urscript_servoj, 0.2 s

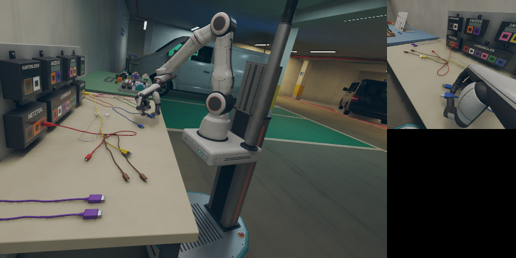R joints 60 5 133 -108 -77 109, 356 -163 891, -7 46 -88, 98 18 2, 2, tips 25 50 154, 26 82 156, 9 63 88, -14 60 79, -31 60 72. Torso joints 448. Base. Camera 690 812 1210, -50 -81 -31, -86 47 18
servoj([1.0499, 0.0840, 2.3189, -1.8790, -1.3499, 1.8993])
rq_move(252)
set_thumb([0.025, 0.050, 0.154])
set_index([0.026, 0.082, 0.156])
set_middle([0.009, 0.063, 0.088])
set_ring([-0.014, 0.060, 0.079])
set_little([-0.031, 0.060, 0.072])
set_torso([0.448])
set_base([0.000, 0.000, 0.0000])

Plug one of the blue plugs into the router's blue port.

servoj([1.0364, 0.0789, 2.2328, -1.8776, -1.3545, 1.8986])
rq_move(255)
set_thumb([0.025, 0.058, 0.151])
set_index([0.028, 0.074, 0.152])
set_middle([0.009, 0.065, 0.088])
set_ring([-0.014, 0.062, 0.079])
set_base([0.000, 0.000, 0.0002])
